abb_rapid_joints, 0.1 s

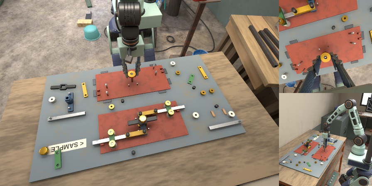R joints 16 23 4 121 -3 37 -9, 424 -86 95, -1 0 -100, -1 -100 0, 39. Torso joints 322. Base. Camera 856 -158 615, -50 14 -85, 22 97 2
MoveAbsJ [16.1,22.6,4.5,121.0,-3.0,36.9,-9.2], vmax, fine, tool0;
g_MoveTo 38.9;
Set_torso [322.0];
Set_base [0.0,0.0,0.0];

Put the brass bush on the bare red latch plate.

MoveAbsJ [15.9,24.6,4.2,121.4,-3.2,34.4,-9.0], vmax, fine, tool0;
g_MoveTo 26.8;
Set_base [0.2,-0.1,0.0];
